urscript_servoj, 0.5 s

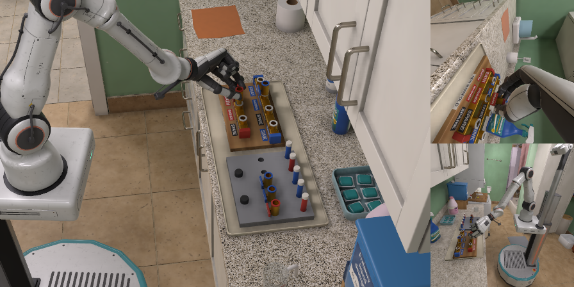R joints -35 19 127 4 -30 -55, 603 350 115, 78 -9 -61, 11 99 0, 17, tips 21 47 176, 34 86 178, 9 86 178, -14 61 79, -31 60 72. Torso joints 580. Camera 586 -1113 1352, -2 71 -71, 100 3 0
servoj([-0.6124, 0.3273, 2.2163, 0.0657, -0.5315, -0.9544])
rq_move(223)
set_thumb([0.021, 0.047, 0.176])
set_index([0.034, 0.086, 0.178])
set_middle([0.009, 0.086, 0.178])
set_ring([-0.014, 0.061, 0.079])
set_little([-0.031, 0.060, 0.072])
set_torso([0.580])

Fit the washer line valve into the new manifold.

servoj([-0.6204, 0.3417, 2.2124, 0.1139, -0.5391, -0.9869])
rq_move(251)
set_thumb([0.022, 0.070, 0.169])
set_index([0.032, 0.076, 0.174])
set_middle([0.008, 0.075, 0.174])
